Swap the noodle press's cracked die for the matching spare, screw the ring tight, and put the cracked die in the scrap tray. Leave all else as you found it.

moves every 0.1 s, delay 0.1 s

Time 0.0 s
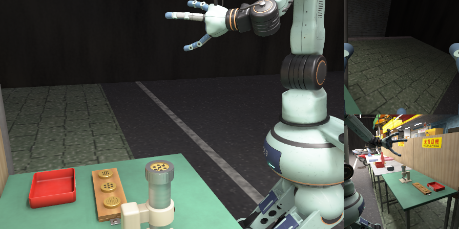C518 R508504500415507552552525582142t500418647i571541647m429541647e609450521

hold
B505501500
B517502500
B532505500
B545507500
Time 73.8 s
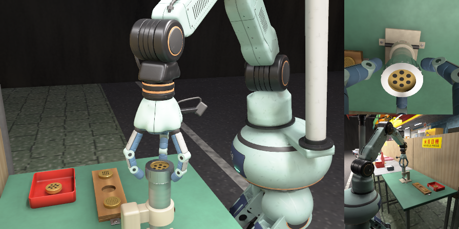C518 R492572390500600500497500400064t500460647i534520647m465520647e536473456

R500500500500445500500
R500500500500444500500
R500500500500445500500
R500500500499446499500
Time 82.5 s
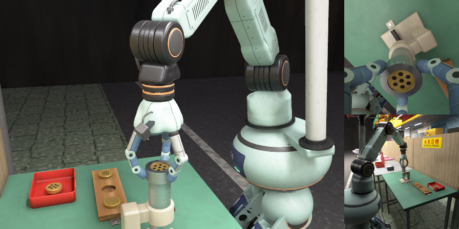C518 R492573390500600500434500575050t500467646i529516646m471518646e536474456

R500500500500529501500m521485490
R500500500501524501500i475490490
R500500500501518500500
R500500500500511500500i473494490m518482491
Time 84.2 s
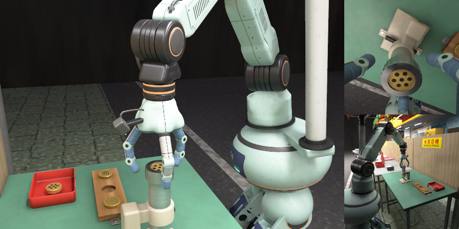C518 R492572390500600500473500596088t500448646i545524647m456528647e536473456

R504472505498499501500
R510470513494497505500
R516472521489495509500
R519475525487494511500
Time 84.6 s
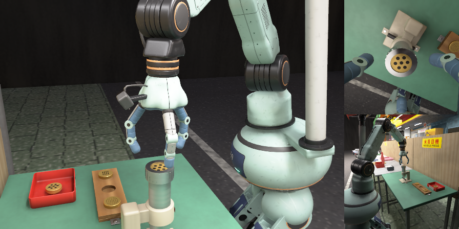C518 R494561392496600496470503595090t500447647i546526647m455527647e541467463

R519478526487495511500
R519479525487495511500
R518480524488495511500
R514485518492496508500
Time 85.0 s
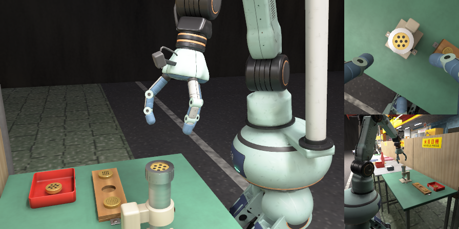C518 R502551402481595475461516591090t500447647i546526647m455527647e555454486

R509491512495497505500
R503496505
hold
R500500499500500500500
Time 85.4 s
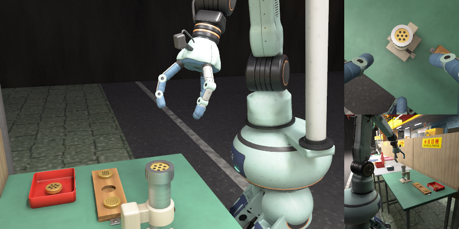C518 R506546408474590465455520587090t500447647i546526647m455527647e562451497

hold
hold
hold
hold
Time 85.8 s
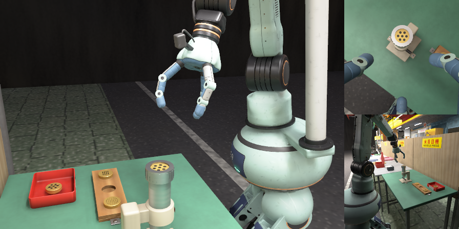C518 R506546408474590465455520587090t500447647i546526647m455527647e562451497

hold
hold
hold
hold
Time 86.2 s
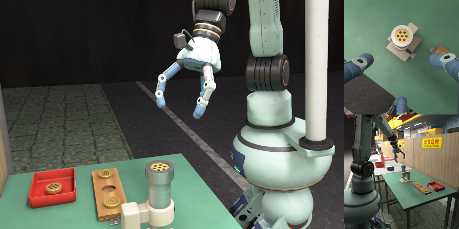C518 R506546408474590465455520587090t500447647i546526647m455527647e562451497

hold
hold
hold
hold
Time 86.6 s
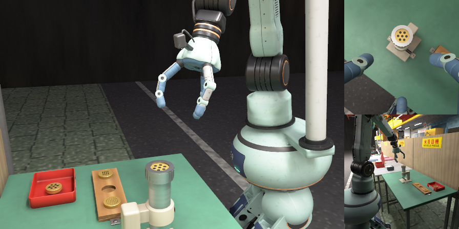C518 R506546408474590465455520587090t500447647i546526647m455527647e562451497

done
